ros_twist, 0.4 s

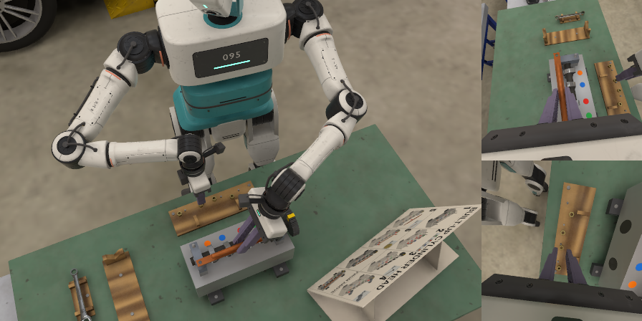R 337 -165 70, 0 0 -100, 99 14 0, 22. L 566 -95 181, 5 -46 -88, -99 -12 0, 17. Base. Camera 1039 -197 1342, -52 12 -84, 26 96 -2

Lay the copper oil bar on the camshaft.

right_twist: {linear: {x: 0.000, y: 0.000, z: 0.000}, angular: {x: 0.00, y: 0.00, z: 0.00}}
right_gripper: {position: 0.022}
left_twist: {linear: {x: 0.000, y: -0.002, z: -0.023}, angular: {x: 0.00, y: 0.00, z: 0.00}}
left_gripper: {position: 0.000}
cmd_vel: {linear: {x: 0.000, y: 0.000}, angular: {z: 0.000}}
